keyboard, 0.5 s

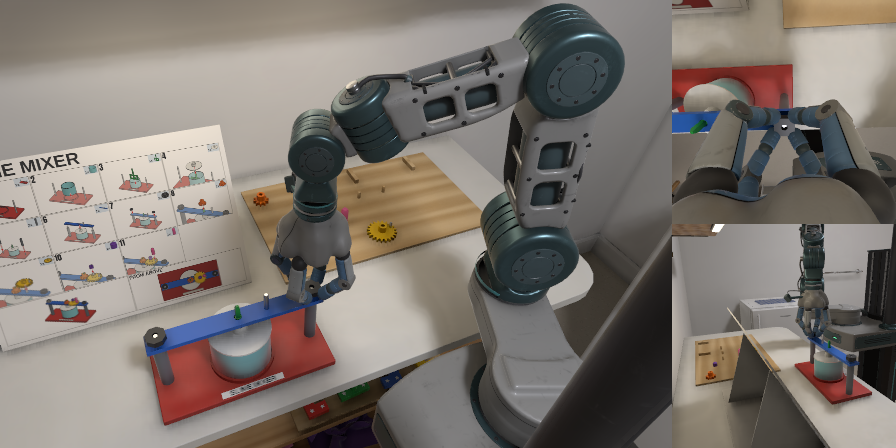R -1 600 523, 0 100 0, 92 0 -39, 21, tips 0 -20 156, 21 0 156, 0 21 156, -20 0 156. Base. Camera 736, 4 66 75, 100 -6 0

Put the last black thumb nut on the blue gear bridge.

> e58 x15
